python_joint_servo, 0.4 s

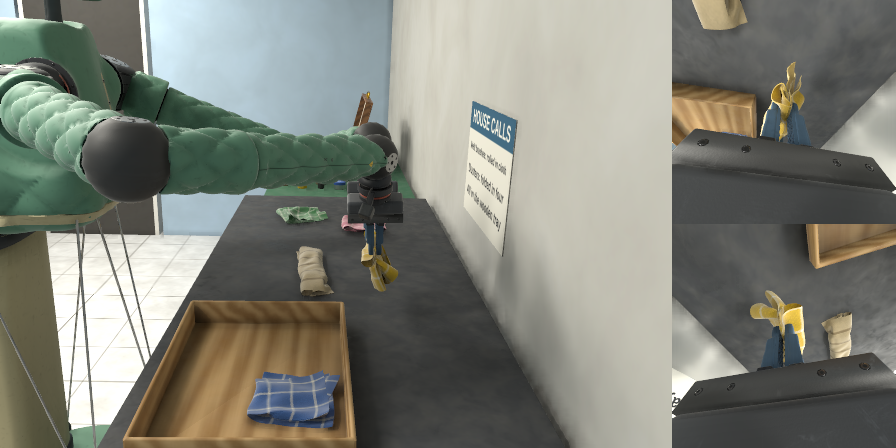R joints 86 53 -93 101 93 -72 -42, 804 -260 1014, 5 23 -97, -100 2 -4, 4. L joints 67 11 -67 87 69 -90 -23, 804 -178 1014, 3 -26 -97, 100 -2 4, 11. Torso joints 756. Base. Camera 720 -1458 1431, 0 96 -29, 100 1 2
right.servo_j([1.498, 0.923, -1.623, 1.766, 1.616, -1.263, -0.728])
right.gripper.move(0.004)
left.servo_j([1.167, 0.200, -1.174, 1.522, 1.201, -1.578, -0.404])
left.gripper.move(0.011)
torso.move(0.756)
base.move(0.000, 0.000, 0.000)

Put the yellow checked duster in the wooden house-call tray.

right.servo_j([1.498, 1.082, -1.624, 1.868, 1.582, -1.253, -0.807])
right.gripper.move(0.005)
left.servo_j([1.164, 0.106, -1.211, 1.549, 1.122, -1.555, -0.273])
left.gripper.move(0.008)
